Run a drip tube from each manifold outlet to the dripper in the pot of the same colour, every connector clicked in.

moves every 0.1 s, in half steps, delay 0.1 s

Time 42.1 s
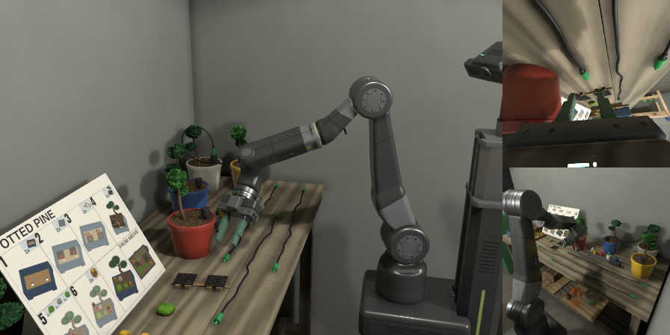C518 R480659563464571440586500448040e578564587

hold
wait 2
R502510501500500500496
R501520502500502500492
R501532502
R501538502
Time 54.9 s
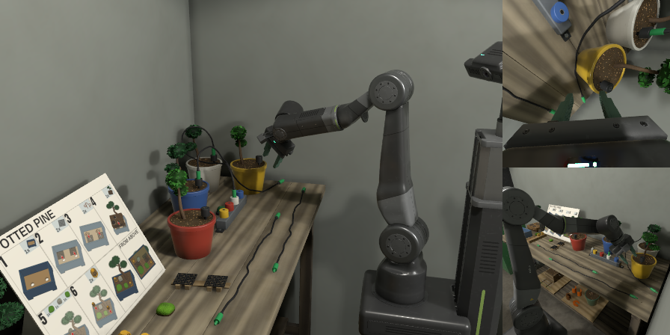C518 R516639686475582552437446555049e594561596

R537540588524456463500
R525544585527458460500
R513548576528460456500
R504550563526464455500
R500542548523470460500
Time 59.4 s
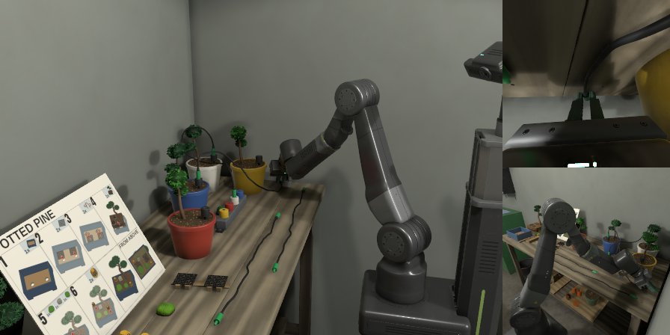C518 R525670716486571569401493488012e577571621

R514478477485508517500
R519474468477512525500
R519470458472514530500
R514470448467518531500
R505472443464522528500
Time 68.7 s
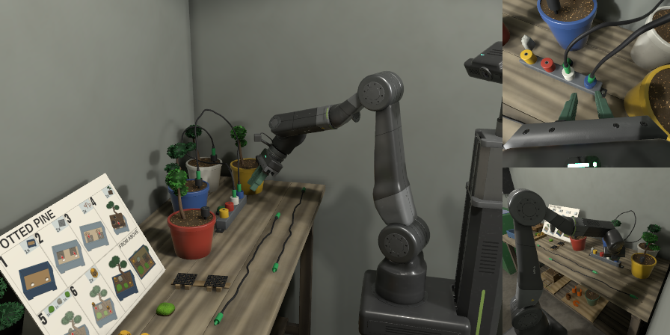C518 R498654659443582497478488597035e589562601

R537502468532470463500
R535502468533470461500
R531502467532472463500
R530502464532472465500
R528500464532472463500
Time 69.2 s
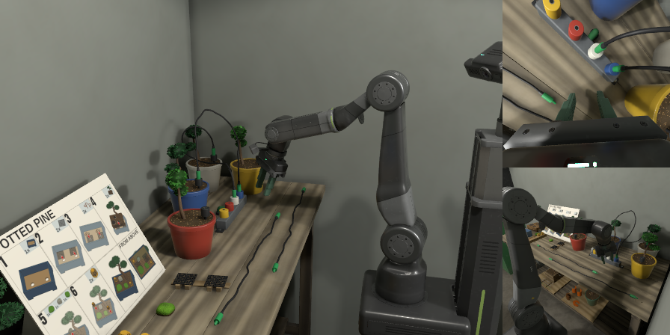C518 R507655650473595512447474581040e592561594

R526500463532472463500
R524502465532470463500
R523502467532470463500
R523502467532472463500
R522504471532472463500
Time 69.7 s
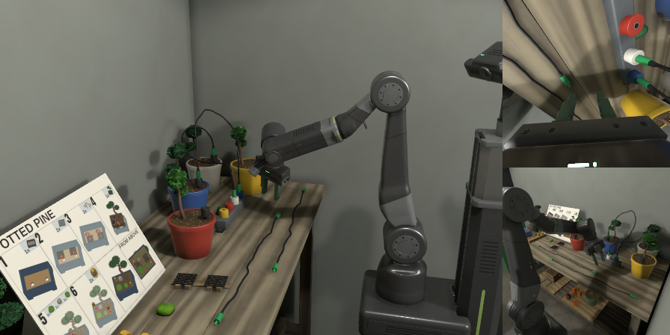C518 R514655641499592538419477554040e592561590

R519506474532470463500
R516510479530472464500
R510512484527476470500
R507510489521482475500
R505508495515488483500
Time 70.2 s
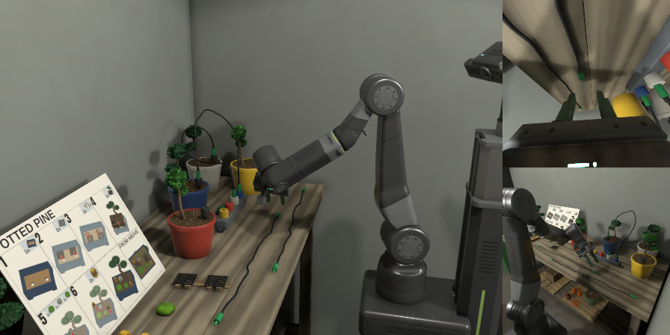C518 R518658635514576564404495527040e585562586

R504506499509492490500
hold
hold
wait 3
R501502502
hold
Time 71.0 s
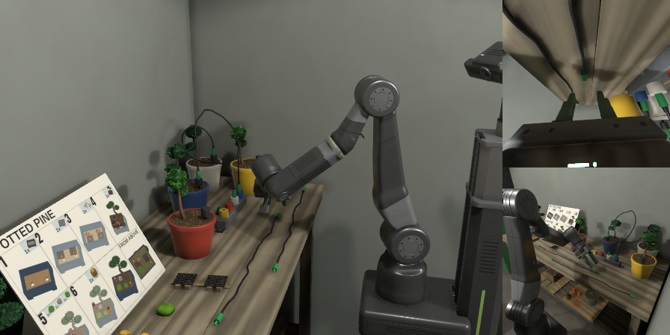C518 R519659634516571569403500522040e582563585

hold
hold
R502508499500502500494
R502520499500504500485
R502532501501504498500
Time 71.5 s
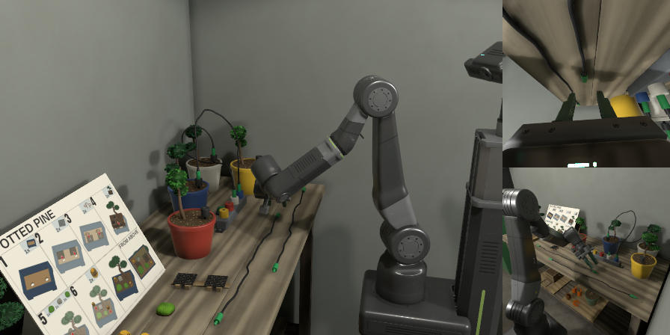C518 R519660634516571568403500523040e581563585

R504538501501504498500
R504534499500504500500
R502528499
R500520500
R500512500
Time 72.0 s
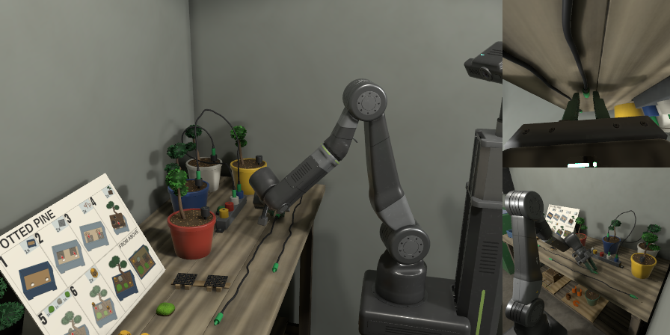C518 R519669634519571568404501526025e574565585

hold
R502500501
R502500501500500500475
hold
hold
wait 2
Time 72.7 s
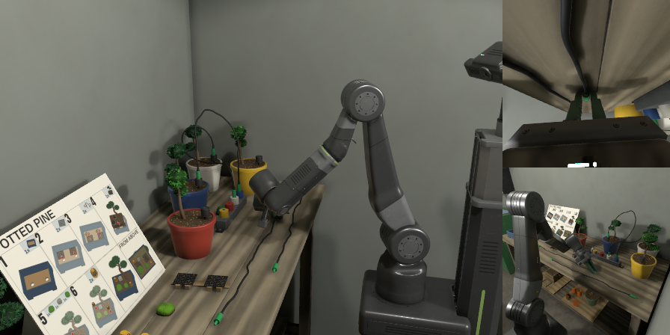C518 R519670634519571568403500526012e573566585

hold
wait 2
R500494500497502503500
R500488500494506507500
R499480502491510512500
R498470508485514519500
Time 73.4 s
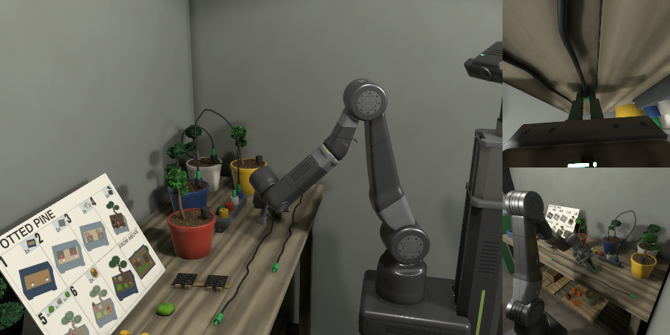C518 R519669634518573565404498529011e574565585

R499460520479518525500
R498454532475522531500
R496450547472524534500
R495448557472526534500
R497448565472526534500
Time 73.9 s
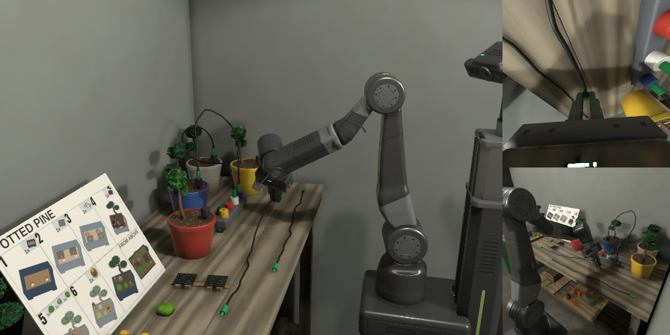C518 R518657643507589545415482549011e588562589

R496448569472526534500
R495448573472526536500
R494450577470526536500
R494450579471526534500
R494450579472526534500
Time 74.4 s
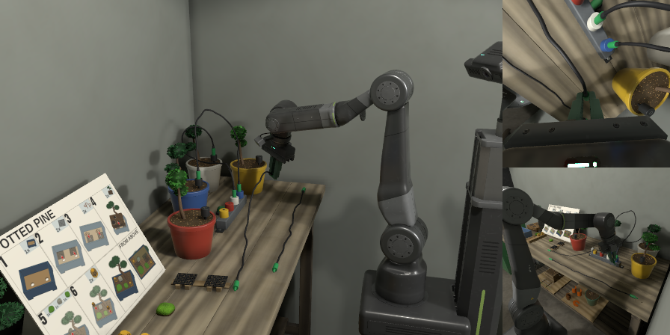C518 R517644663484597520438475574011e594561594

R492452578472526534500
R490452578472526536500
R487456575472526536500
R486458569470526536500
R482462561470526536500
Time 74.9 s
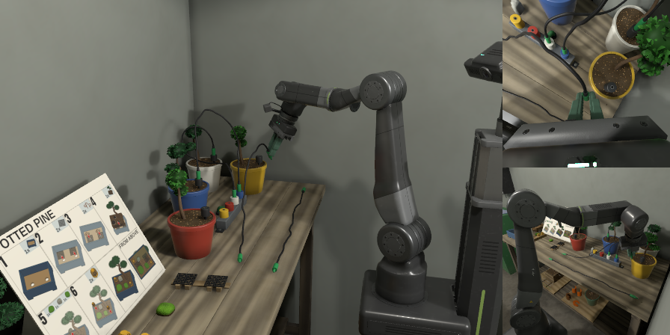C518 R514631684455590502466481592011e591563605

R479468555472526534500
R477476541475522531500
R478484527479518525500
R484492514487514517500
R488496505493508511500
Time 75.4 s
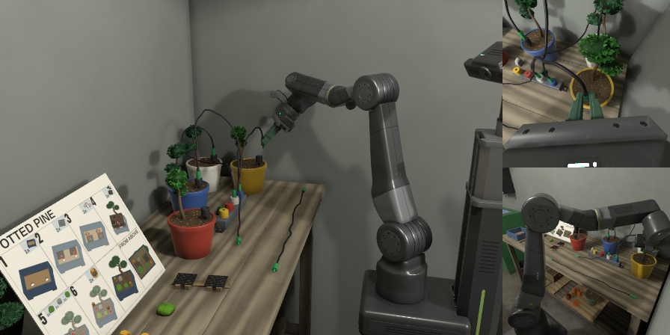C518 R508625696432573494489497599011e589566616

R494498498497504505500
hold
hold
hold
hold
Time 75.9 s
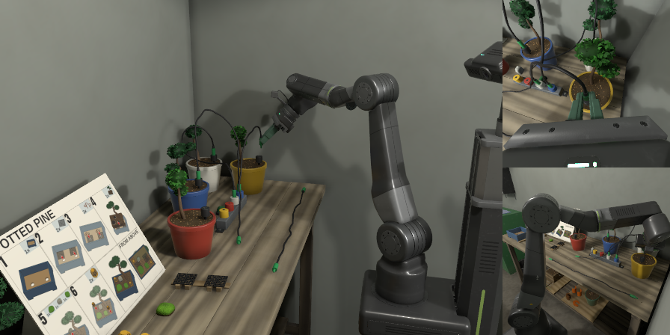C518 R507625697430571495492499600011e589566617

hold
R499498496
hold
R501498496
hold
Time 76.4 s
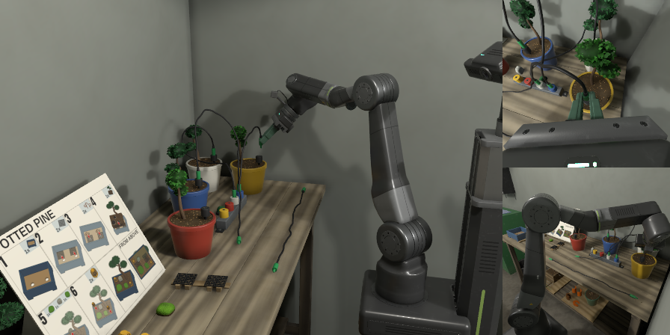C518 R507625696430571495492499600011e589566616

hold
R499504498
R497510497498500499500
R494520498
R492528500499500502500
R494528498
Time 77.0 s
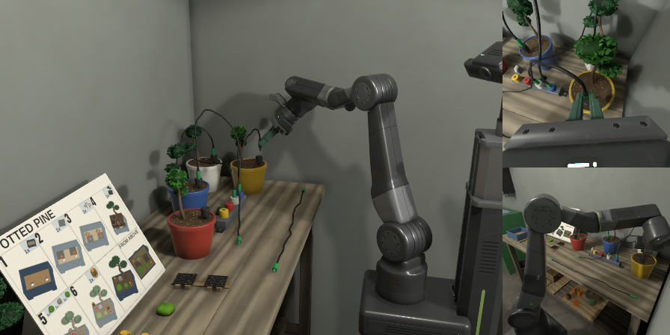C518 R506628696430571494492500600011e588566617

R497524497500500500500
R499522498
R501522498501500498500
R501524498499500496500
R499530498500500494500
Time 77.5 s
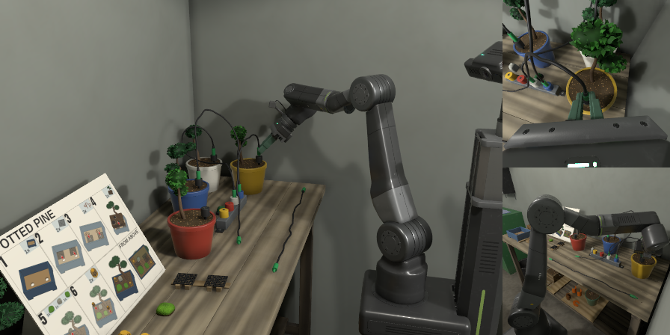C518 R505634696429571494492500600011e587567619

R499538498500500492500
R499542498499500489500
R499542498499500487500
R499544498
hold
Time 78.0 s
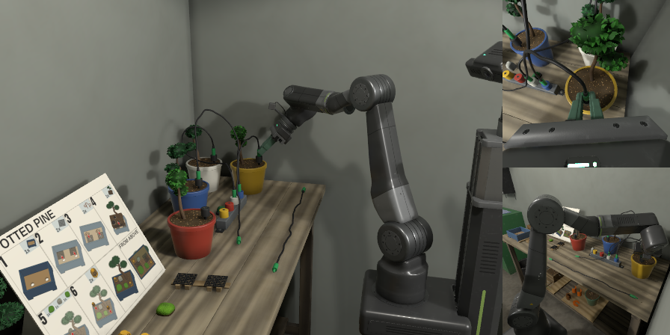C518 R505635696430571496492498600011e586567619

R497542497
R499526498496498493500
R499508498497498497500
R501500498498498499500
R501494498498500501500
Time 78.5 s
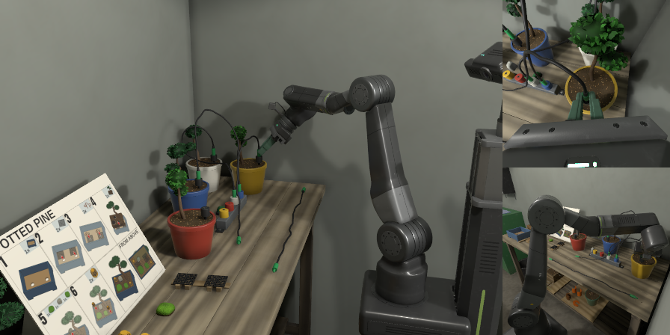C518 R505635696430571495492499600011e586567619

hold
hold
hold
R501498498500500500500
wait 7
R501498498500500500511
hold
hold
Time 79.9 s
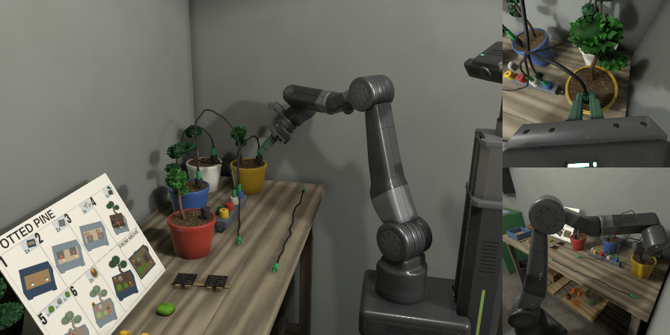C518 R505635697430571494492501600011e586567619

hold
hold
hold
R507498498
R514496495500502500500
R522496493495506497500
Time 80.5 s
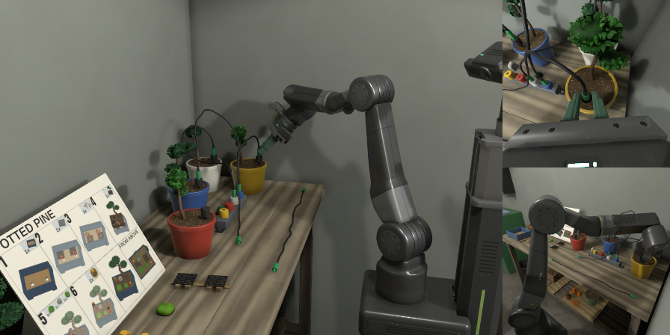C518 R506635697430571494492501600022e586567619

R530500487490512489505
R535506476485520479500
R534510457478528472512
R525514436474534466500
R511516418472534466506
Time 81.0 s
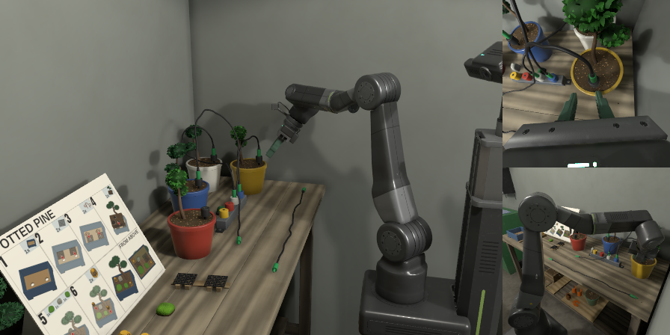C518 R514637690442581494511515598034e589565614

R497518402470534465500
R487520391470532465500
R479522385469530467500
R473520383469530469500
R469522382471530470500
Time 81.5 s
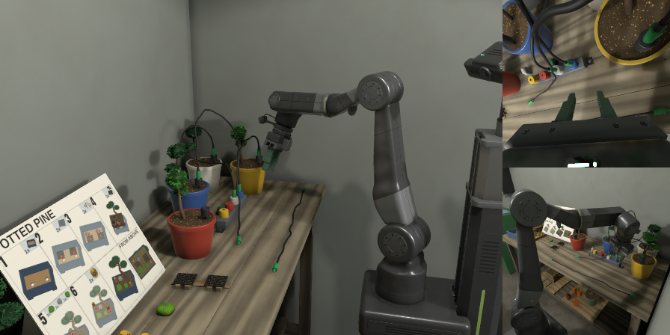C518 R511642662467593484547531583040e589563604

R467522382471528470500
R467520382471528470500
R466520384471528470500
R466520386473530470500
R466522386471530470500
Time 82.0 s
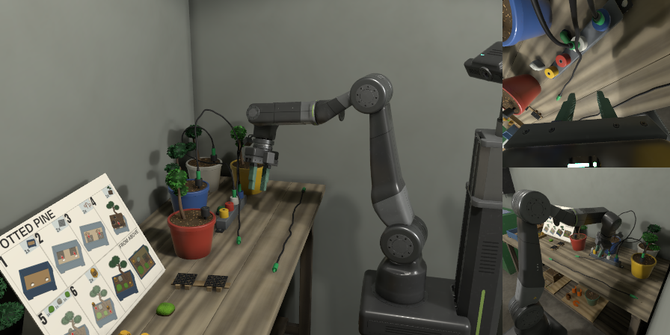C518 R501648631488593465576532557040e582564600

R464522385469532469500
R463524389469532467500
R466524394470534465500
R468526403468534465500
R474522425471530470500
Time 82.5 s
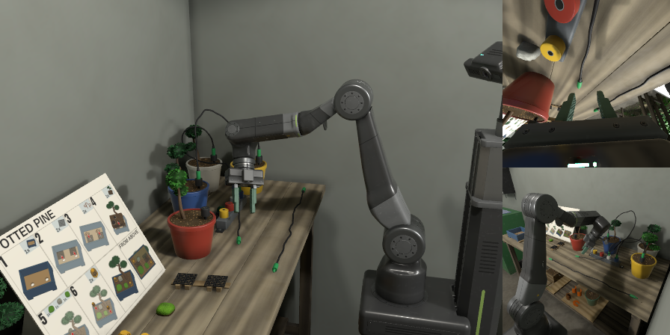C518 R492655601502582443596515524040e570568598

R481518447475526477500
R490512468484518483500
R496508484490510491500
R499504496495506497500
hold
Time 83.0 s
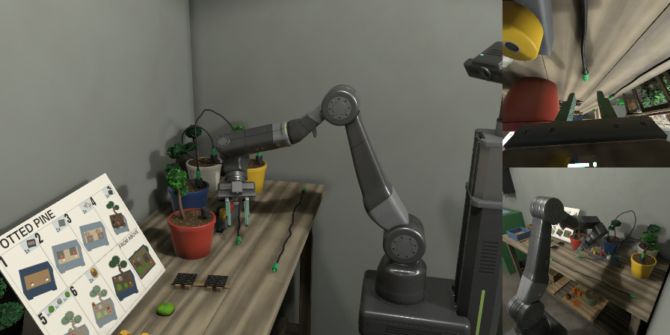C518 R488659590504571430600500506040e561571599

hold
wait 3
R503498503
hold
hold
hold
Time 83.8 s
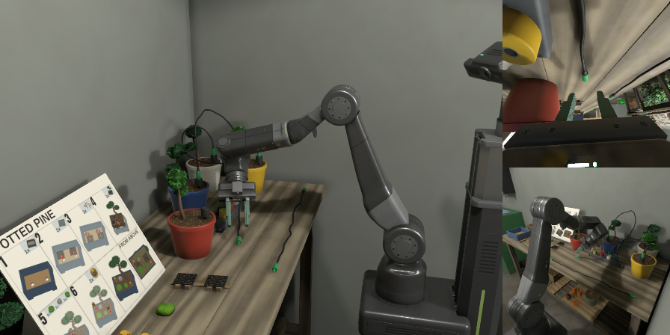C518 R488659591503571430600500505040e561571599

R501510498500500500493
R502522499500502500485
R502532499498504499500
R502536499498504499484
R502536499500504500500
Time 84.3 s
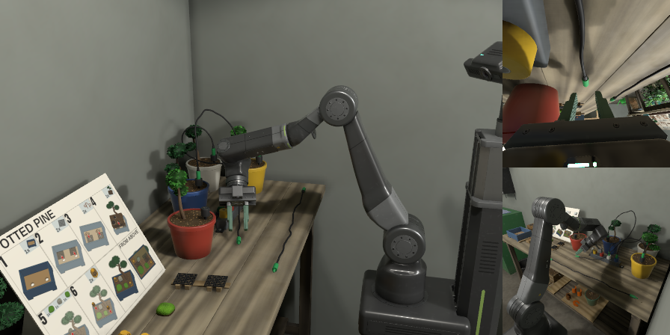C518 R488663591503571429600500504025e560572600

R502528501
R502518501
R500512500
hold
hold
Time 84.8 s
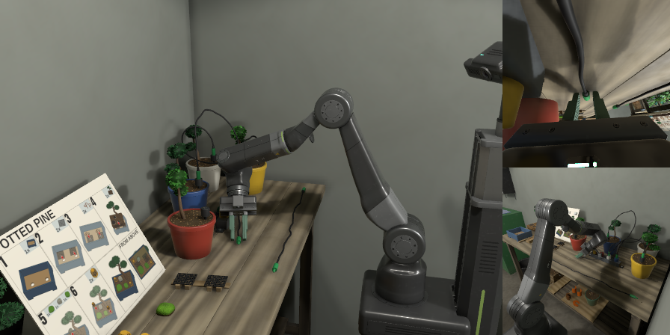C518 R488670591501570429600500502024e557574601

R502500499500500500476
hold
hold
hold
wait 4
R502496501504498501500
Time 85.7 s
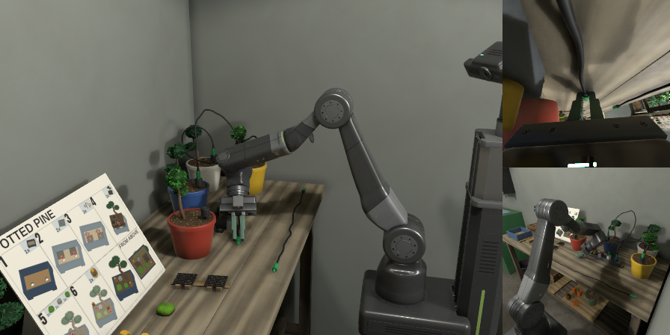C518 R488670591501570429600500502011e557574601

R503490505510496503500
R504480509517494506500
R505472512524494510500
R506466516533492515500
R505460520541488517500
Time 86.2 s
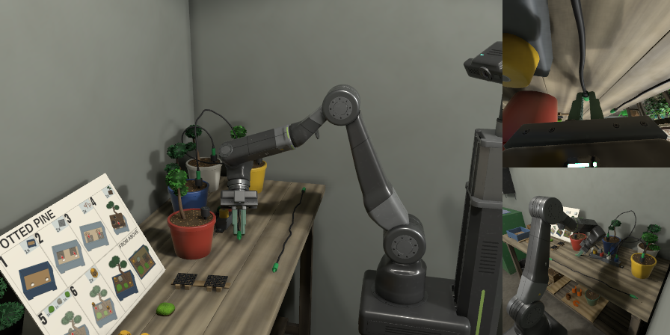C518 R489666593500580440600505507011e562571598

R505460522545484518500
R502462523545482518500
R497466526545480518500
R494466530545478518500
R492470529547478518500
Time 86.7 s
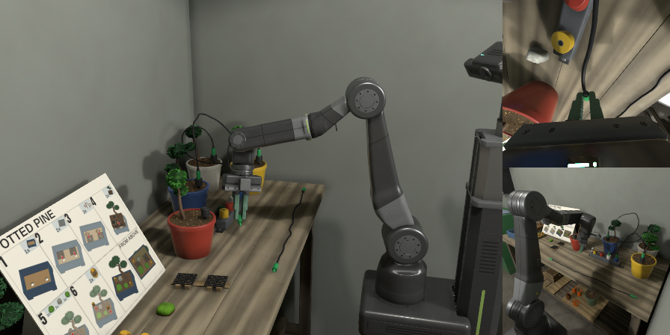C518 R489656600492597477595515527011e576565590

R490472529547480518500
R488474530546482520500
R486474531544482520500
R486476531546480520500
R483478533546480520500
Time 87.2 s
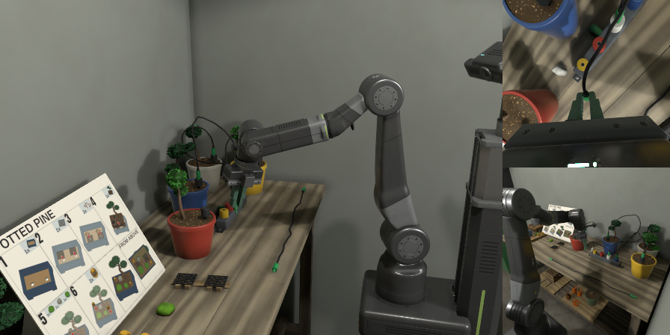C518 R485649608475596516585514551011e585562586

R481482534546482520500
R477484533544484520500
R478488529539484516500
R481492526533486515500
R485496519524490510500
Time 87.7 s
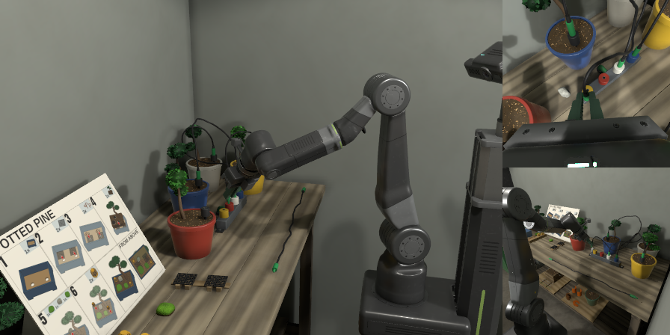C518 R479645616456577545574503567011e588561584

R491500512515494506500
hold
R499498502
hold
hold
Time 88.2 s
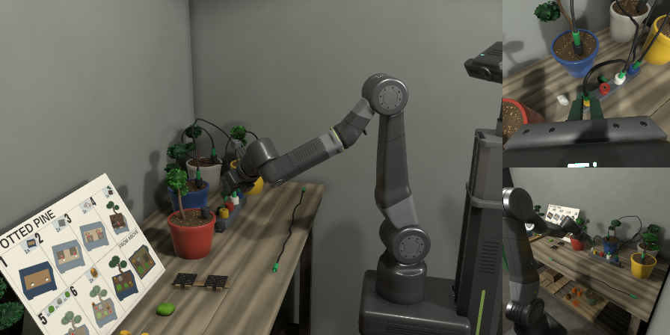C518 R477645618451571550571500570011e587562585

R499506502
R499512504
R498522508499500502500
R496528509
R496528507
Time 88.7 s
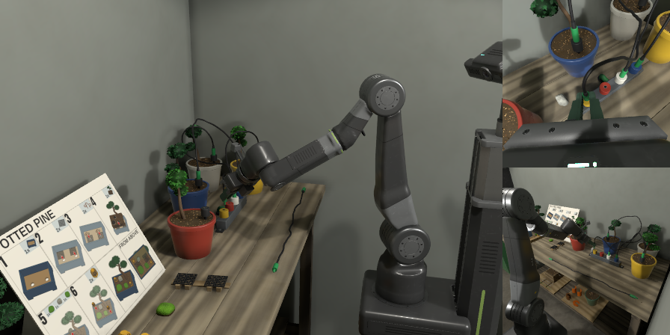C518 R477648619451571550571500570011e585562585

R497524503
R499524502
R502524501
R502526501499500498500
R501532502495500495500
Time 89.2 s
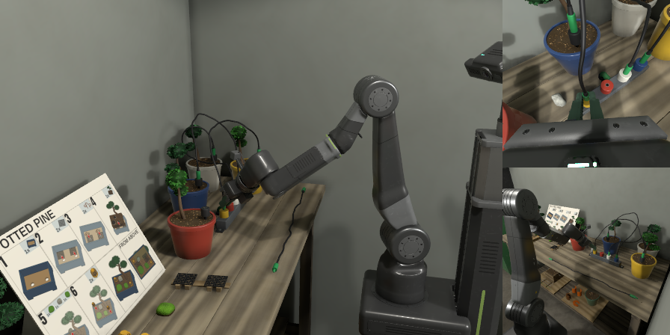C518 R476654620450570551571500570011e581563585

R499540502492500492500
R499546502490500489500
R499544502
R499546502492500492500
hold
